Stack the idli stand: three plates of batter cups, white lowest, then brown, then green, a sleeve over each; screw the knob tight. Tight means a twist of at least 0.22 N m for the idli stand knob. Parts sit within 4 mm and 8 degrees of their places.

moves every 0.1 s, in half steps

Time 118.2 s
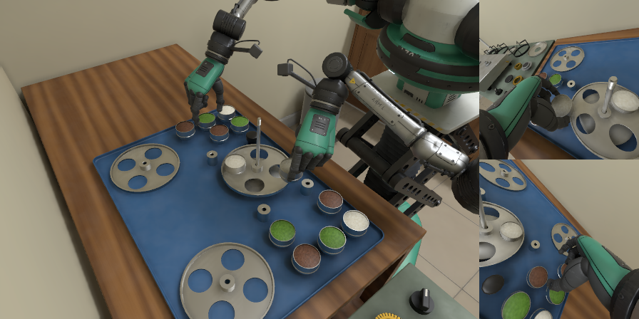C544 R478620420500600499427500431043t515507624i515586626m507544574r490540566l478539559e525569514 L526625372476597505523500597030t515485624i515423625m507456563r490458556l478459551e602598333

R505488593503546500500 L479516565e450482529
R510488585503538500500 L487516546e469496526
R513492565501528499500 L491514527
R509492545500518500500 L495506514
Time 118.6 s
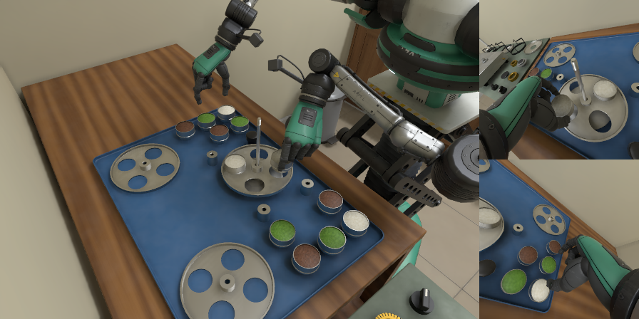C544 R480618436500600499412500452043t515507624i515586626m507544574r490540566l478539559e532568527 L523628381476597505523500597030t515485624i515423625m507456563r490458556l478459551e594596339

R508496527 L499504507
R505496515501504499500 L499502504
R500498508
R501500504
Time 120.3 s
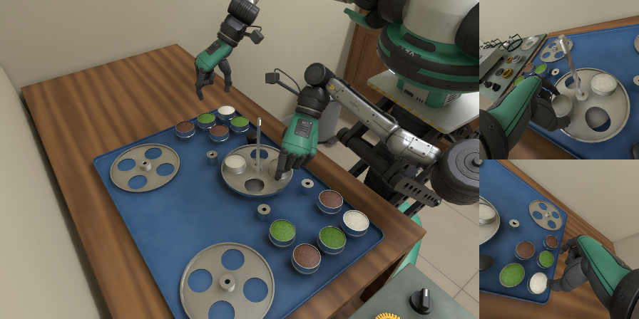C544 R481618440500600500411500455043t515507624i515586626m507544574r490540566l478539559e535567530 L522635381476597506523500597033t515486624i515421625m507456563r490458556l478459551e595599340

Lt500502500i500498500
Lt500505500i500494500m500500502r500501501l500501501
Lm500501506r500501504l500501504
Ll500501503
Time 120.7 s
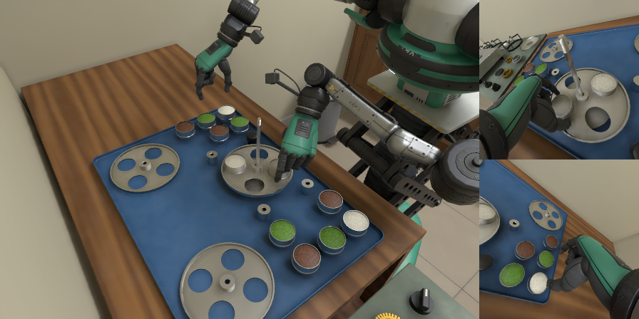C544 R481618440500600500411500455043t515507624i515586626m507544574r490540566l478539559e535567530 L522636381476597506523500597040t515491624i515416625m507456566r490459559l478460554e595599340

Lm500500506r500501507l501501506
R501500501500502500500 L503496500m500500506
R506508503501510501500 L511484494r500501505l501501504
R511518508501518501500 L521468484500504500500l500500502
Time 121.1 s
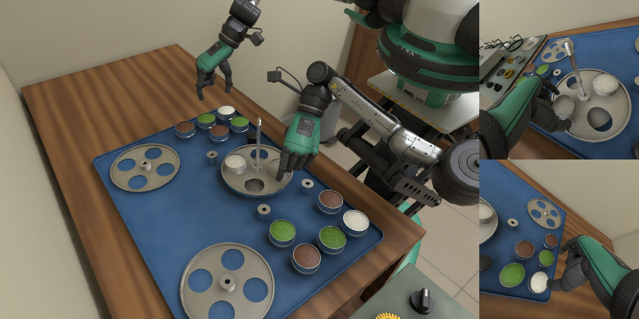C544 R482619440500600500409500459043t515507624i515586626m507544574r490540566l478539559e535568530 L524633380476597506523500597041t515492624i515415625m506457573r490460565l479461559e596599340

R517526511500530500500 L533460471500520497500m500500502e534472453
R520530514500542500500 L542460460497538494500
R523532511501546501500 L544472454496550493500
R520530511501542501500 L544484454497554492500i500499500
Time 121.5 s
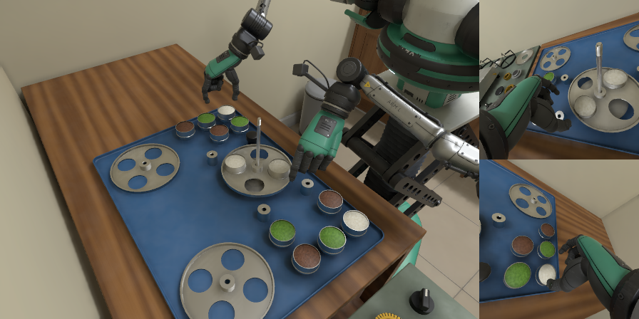C544 R485625443500600500401500484043t515507624i515586626m507544574r490540566l478539559e534570529 L531627373481598509546501589041t515492624i515415625m506457574r490460566l479461559e607593328

R516526510500534500500 L540494455497556492500
R511518508500524500500 L536498460496556493500
R509512506500514500500 L535498461494556494500
R506508503500508500500 L533500463494556494500e591460471
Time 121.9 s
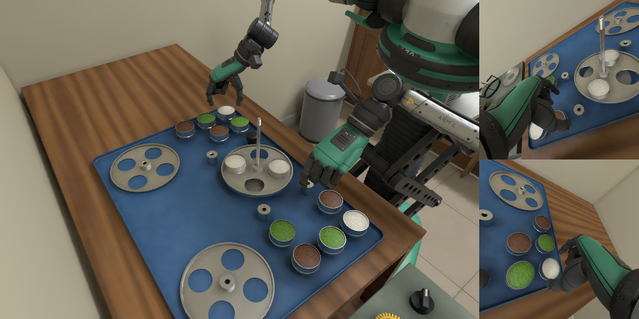C544 R488630444500600500400500504043t515507624i515586626m507544574r490540566l478539559e532572527 L541626363492599511581500558042t515492624i515414625m506457575r490460566l479461559e627586317

R504506501 L533502463493556496500
R501502501501502499500 L535502464493558496500
R501500501 L536506463491558497500
L536506460493556499500
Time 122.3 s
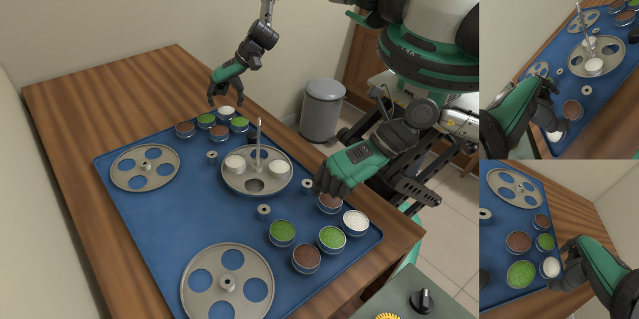C544 R488630444501600500400501505043t515507624i515586626m507544574r490540566l478539559e532572526 L548627355499600506598500519042t515492624i515414625m506457575r490460566l479461559e646578314

R500500500 L537510458493554499500
L539512460493552499500
L533514465494542500500
L525514471496532501500
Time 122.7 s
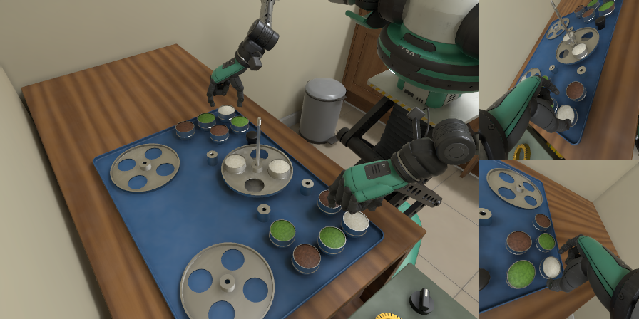C544 R488630444501600500400501505043t515507624i515586626m507544574r490540566l478539559e532572526 L556630346500600502599500485042t515492624i515414625m506457575r490460566l479461559e659573315

L518512481496520501500
L511510488497512500500
L506506494
L503504497500504500500
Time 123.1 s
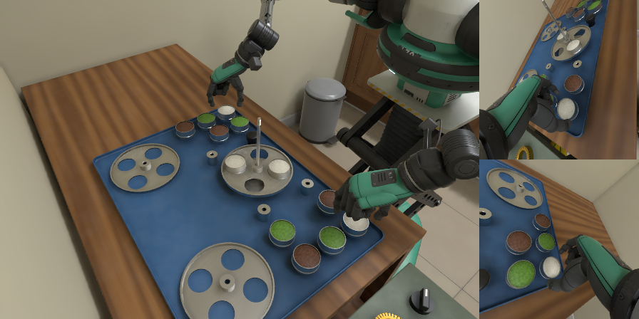C544 R488630444501600500400501505043t515507624i515586626m507544574r490540566l478539559e532572526 L558631344500600500597500477042t515492624i515414625m506457575r490460566l479461559e662572316

hold
hold
hold
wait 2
R501512501
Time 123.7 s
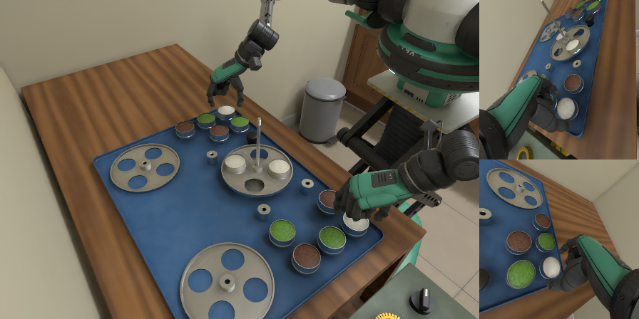C544 R488630444501600500400501505043t515507624i515586626m507544574r490540566l478539559e532572526 L558632344500600500597500476042t515492624i515414625m506457575r490460566l479461559e662572316

R501526501t500502500i500498500
R501532501
R500528500t500508500i500492500m500500498r500500498l501500499
R500516500t500503500i500498500m499500500r500501500l501500500
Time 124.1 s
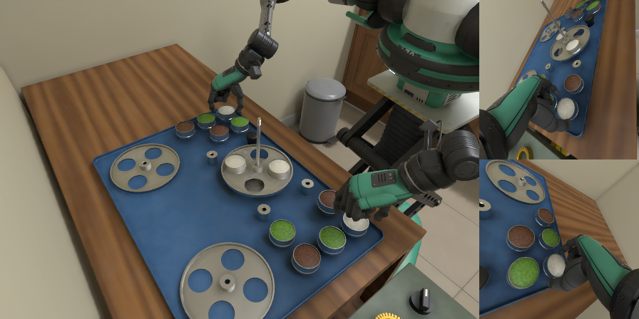C544 R488636445501600500400501505039t515510625i515583626m507544574r490540566l478539559e532574526 L558632344500600500597500476042t515492624i515414625m506457575r490460566l479461559e662572316

Rt500506500i500494500
Rt500498500i500502500m500500501r500500501
Rt500501500i500497500
Rt500505500i500493500
Rt500511500i500488500
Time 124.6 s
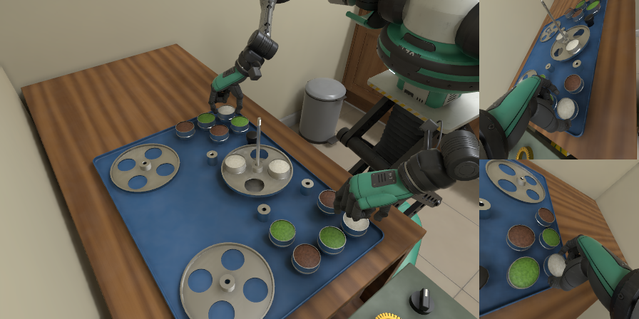C544 R488637445501600500400501505032t515514625i515578626m506544574r490540566l479539559e532574526 L558632344500600500597500476042t515492624i515414625m506457575r490460566l479461559e662572316

Rt500503500i500496500
Rt500506499i501494499m500500499r500500499
Rt501513498i502488497m500500497r500500497l500500497
R500498500t501518497i502483496
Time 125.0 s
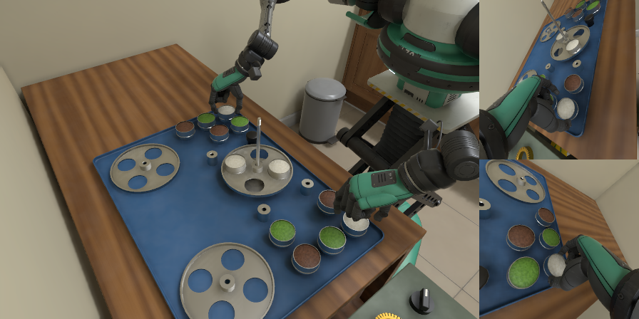C544 R488637445501600500400501505031t515514625i515577626m506544573r490540565l479539559e532574526 L558632344500600500597500476042t515492624i515414625m506457575r490460566l479461559e662572316

R500482497m500500497r500500497
R498462493t501519497i501482497m500500497r500500497l501500498
R501444482500502500500m500500497l501501498e490480487
R506436467500504500500m500500497r500500497l501501498e481478473
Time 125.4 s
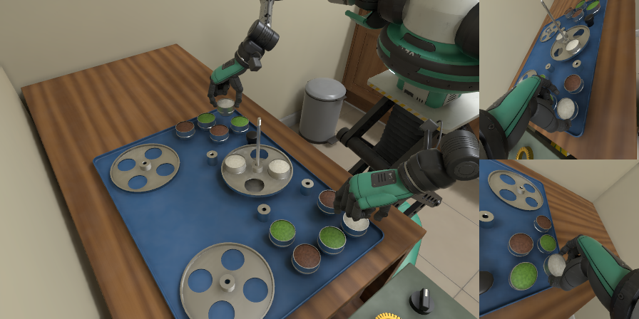C544 R488628442500600500400500506030t515515624i515576625m506544569r490540561l479540555e531572525 L558632344500600500597500476042t515492624i515414625m506457575r490460566l479461559e662572316

R520446444500506500500m500500497r500500497l500500498e471482450
R534464424500508500500
R542482413501510501500m500500497r500501497l500500498
R549494409501512501500
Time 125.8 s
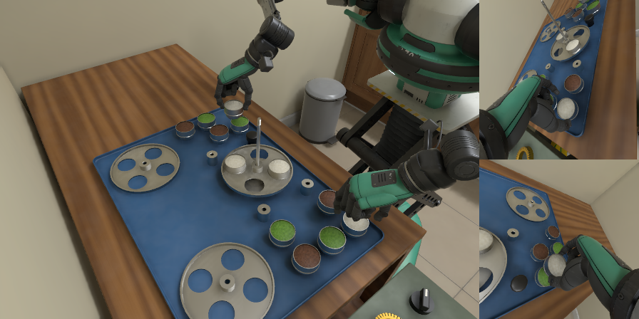C544 R496622426500600501401500513030t515515624i514576625m506544565r491540558l479540553e524570511 L558632344500600500597500476042t515492624i515414625m506457575r490460566l479461559e662572316

R552502409500510500500
R552504409500510500500m500501498r499501499l500501499e483506397
R548510413500510500500e491506397
R542514421499508501500e500510408
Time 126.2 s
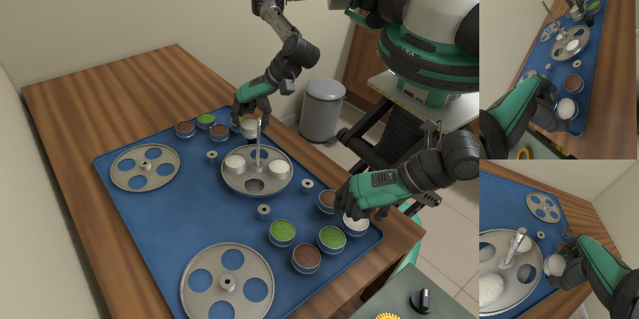C544 R506623406500600501402500521031t515515624i514576625m506545563r490541557l479541552e520572488 L558632344500600500597500476042t515492624i515414625m506457575r490460566l479461559e662572316

R534518441r500501499l500501499e504514432
R525516460499504499500e505510452
R514512477
R507508487
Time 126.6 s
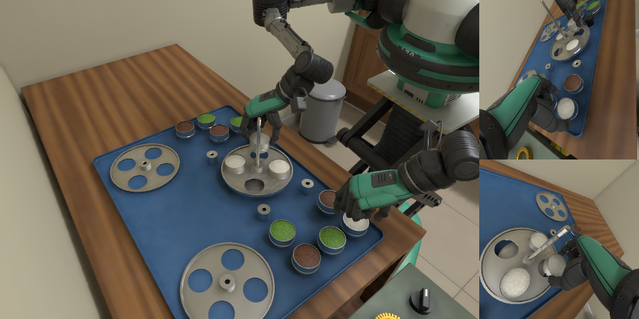C544 R511627398501600500403501523031t515515624i514576625m506545563r490542556l478542551e520574476 L558632344500600500597500476042t515492624i515414625m506457575r490460566l479461559e662572316

R503504494
R503502497
R501500499
hold
hold
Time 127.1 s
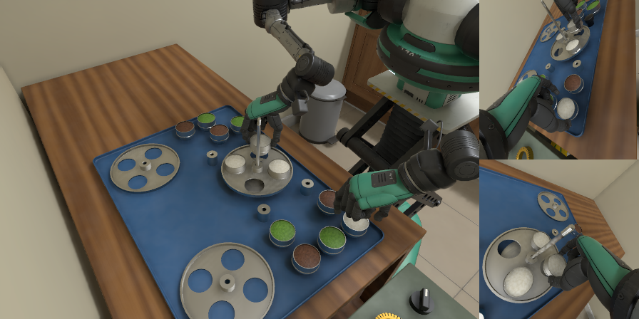C544 R511627397501600500403501523031t515515624i514576625m506545563r490542556l478542551e521574475 L558632344500600500597500476042t515492624i515414625m506457575r490460566l479461559e662572316

hold
hold
R500512500t500519497r500501500
R497526500 L500500500
R497532500 L500512497
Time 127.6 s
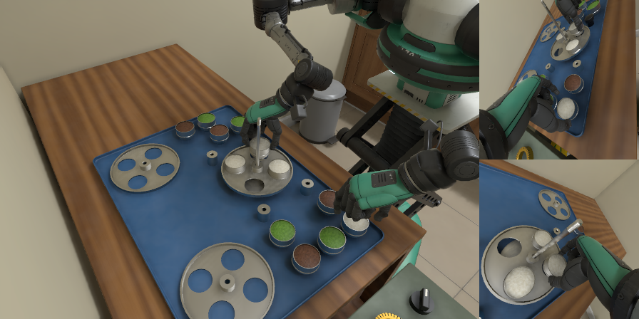C544 R511631397501600500403501523031t514515624i514576625m506545563r490543556l478542551e521576475 L558632344500600500597500476042t515492624i515414625m506457575r490460566l479461559e662572316

R500528500 L501526496t500498500i500503500
R503518500 L503530497t500497500m500500499
R503508500t500514498i502486498 L501526499t500492500i501508500m500500498r500500498l500500498
Rt500505500i501495500 L500516500t500497500i500504500m499500500r500500501l501500500
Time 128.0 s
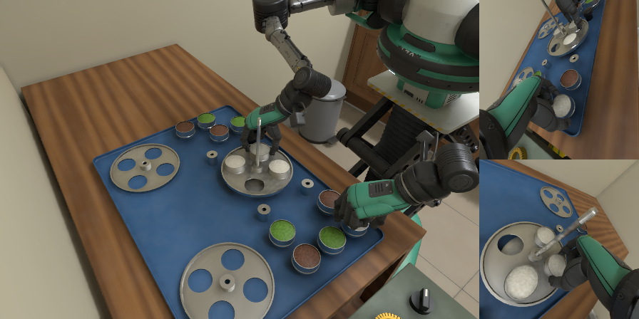C544 R511634397501600500403501523031t514515624i515577625m506545563r490543556l478542551e521578475 L558638343500600500597500476034t515488624i515420625m506456573r490460565l478461559e661573316

Rt500499500i500501500 Lt500493500i500508500m500500501r500500501
Lt500490500i500511500m500500501l500500501
Rt500498500i499502500 Lt500498500i500502500
Rt500498500i500502500 Lt500495499i501506499m500500499r500500499
Rt500494500i500506500m500500502r500499501l500499501 Lt501488498i502512498m500500497r500500497l500500497
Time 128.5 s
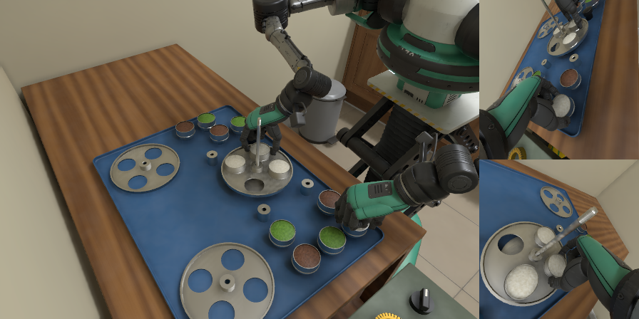C544 R511634397501600500403501523034t514513624i514579626m506545563r490543556l478542551e521578475 L558638343500600500597500476032t515486625i515422626m506457574r490460566l479461559e661573316

Rt501495500i501506500m500499505r500499502l500500503 Lt501483497i502517497l501500497
Rt501497500m500498507r500498506l500499504 Lm500500497r500500497
Rm500499508r500499504l501497504 Lt501482497i501519496m500500497r500500497l501499498
R500496500m500500506r500497504l501498505 Lm500500497l501499498
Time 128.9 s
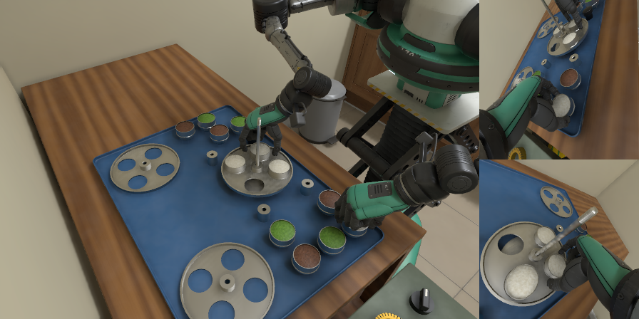C544 R511634397501600500403501523041t515508625i515585626m506543570r490541561l478541555e521578475 L558638343500600500597500476030t515485624i515423625m506456570r491460563l479461556e661573316

R499480496r500498503l500500503 Lm500500497r500500497l500500498
R497460489m500500502r500499503l500500503 Lm500500497r500500497l500500498
R495432482496492501500e497466497
R492410476490482502500e494456509 L500496500m500500497r500499497l500499498
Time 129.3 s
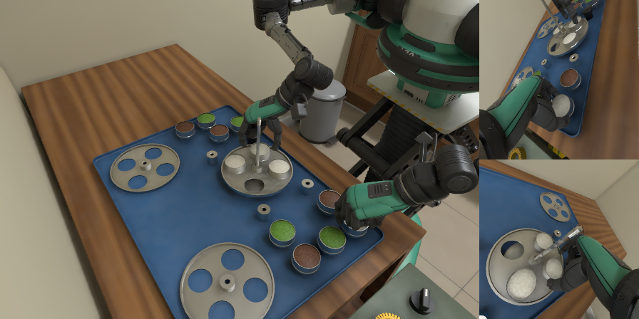C544 R510626395500600499402500521041t515508625i515585626m506543574r490539564l478539559e521574474 L558638343500600500597500476030t515485624i514423625m506456567r491460559l479460554e661573316

R492396470484476502500r500501501e495456517 L497480500
R492400465482472502500t500502500i500498500r500501502e496464516 L492460503
R491418449482470502500t500507500i500492500e499472504 L480442506i503519497m500499498r499499499l500499498
R483446437482468499500t500501500i500499500e501488493 L466436515
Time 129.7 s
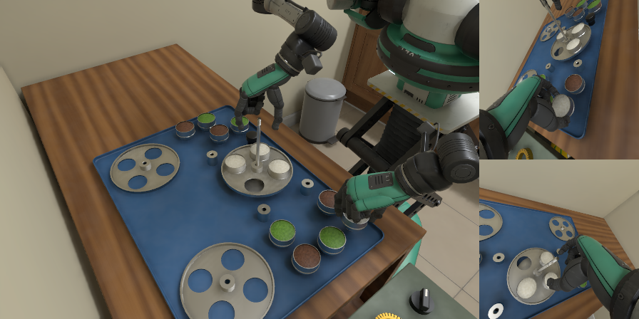C544 R508606386500599487400500500038t515510625i515583626m506543574r490540566l478539559e520566477 L556631344500600500597500476030t515485624i514423625m506456564r491459557l479459552e660573316

R462480436480468498500t500507500i500494500m500500499r500500499e500506503 L440446528
R440512447479468496500t500502500i500497500m500500501r499500500e499522516 L416468541m500499499r500499499e402524489
R422540480477466495500t500503500i500495500e497538544 L403486551e385528495
R417556514477464495500t500503500i500497500m500500501r500500501e497546572 L401492554e384526505
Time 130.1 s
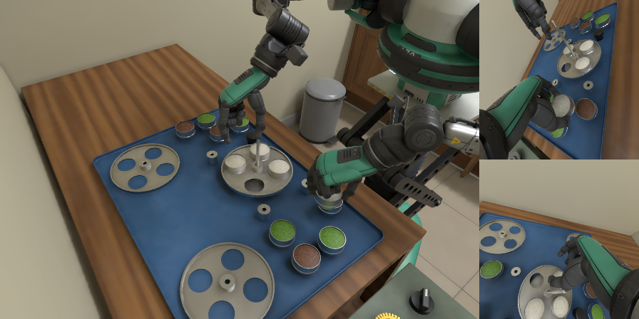C544 R500604375506597475402501479031t515514625i515578626m506543574r490540565l478539559e520569480 L543623350500600500597500476031t515485624i515423625m506455563r490458556l478458551e641577314

R427570547476464493500t500500499e503550592 L403500557
R442576566477466492500t500507499i500492499m500500498r500500499 L406502554
R455578576481468490500t500501500i500499500m500500499r499500500 L409508551
R463574573484472490500t500504500i500496499r500500499 L415512548
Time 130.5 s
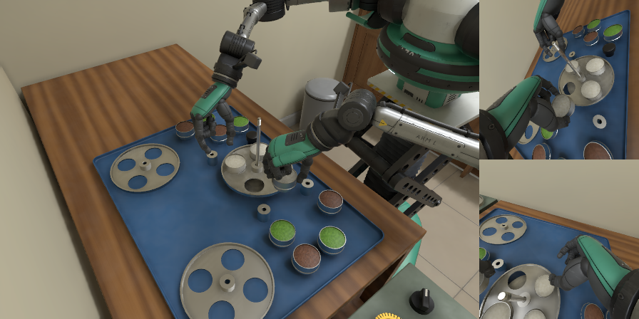C544 R486619385519591464411501454025t515518624i515573625m506543574r490540566l478539559e522579498 L522623362500600500597500476031t515485624i515423625m506455563r490458556l478458551e618582319

R470558560487480493500t500499500i500503500m500500501r500500501 L433518538
R478544546491486494500 L452520526
R488528527494492497500t500499500 L472516515
R495516514499496499500 L485508507
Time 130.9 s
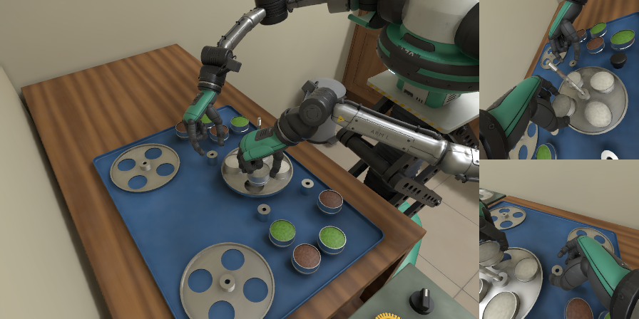C544 R480630397529587460419500441026t515518624i515575625m506543574r490540566l478539559e525584506 L508627370500600500597500476031t515485624i515423625m506455563r490458556l478458551e606584325

R499508507500498500500 L493504504
R499504504 L496504501
hold
R500500503
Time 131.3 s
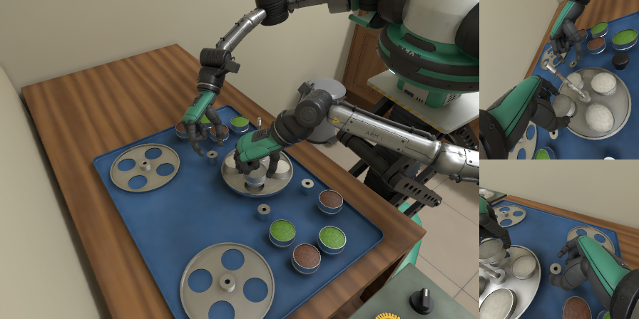C544 R479632398530587460420500441026t515518624i515575625m506543574r490540566l478539559e525585506 L506628370500600500597500476031t515485624i515423625m506455563r490458556l478458551e605585326

R501500501
hold
hold
hold
L501512499
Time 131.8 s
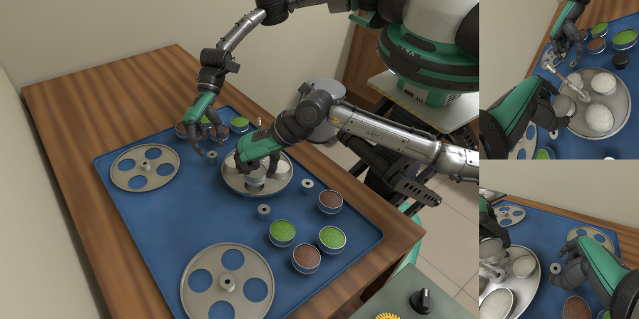C544 R479632398530587460420500441026t515518624i515575625m506543574r490540566l478539559e525585507 L506628370500600500597500476031t515485624i515423625m506455563r490458556l478458551e605585326

R500500500 L501524499
R501512499 L501530499
R503526500t500503500i500498500 L500526500
R503532500t500502500 L500518500
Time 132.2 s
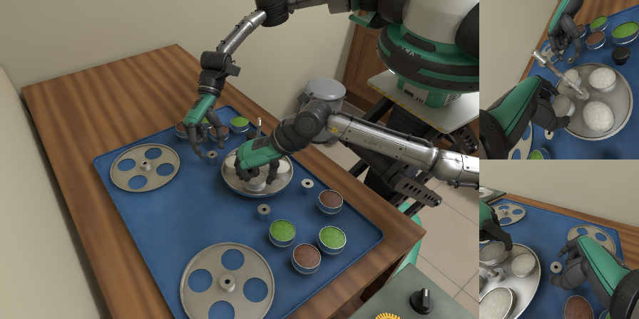C544 R480634398530587460420500441025t515518624i515575625m506543574r490540566l478539559e525586506 L507634370500600500597500476031t515485624i515423625m506455563r490458556l478458551e606587326

R501528499t500507499i500494499m500500498r500500498l501500499 L499508501t500486498i502514497r500499500
R501516499t500504500i500496500m500501500r500500499l501500501e499500496 L499502501t500495500i501505500
R500504500t500508500i500492500 L500500500t500501500i500499500r500501500
Rt500509501i500490501m500500501r500500501l500500501 Lt500501500r500501500
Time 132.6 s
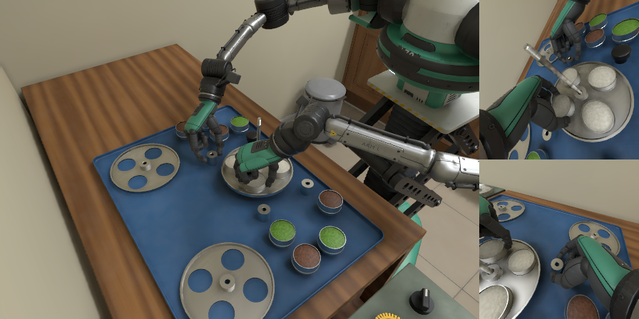C544 R480638397530587460420500441017t515524624i515569625m506544574r490540565l479539559e525587506 L506635370500600500597500476032t515486624i515422626m506455563r490457556l478458551e606588327

Rt500509500i501489500 Lt500502500i499498500
Rt500500499i500498499 Lt500502500i500498500
Rt500506498i501493497m500500498r500500498l500500498 Lt500505500i500494500m500501502r500500501l500501501
Rt501513496i502487495m500500497r500500497 Lt500505500i500494500m500501505r500502503
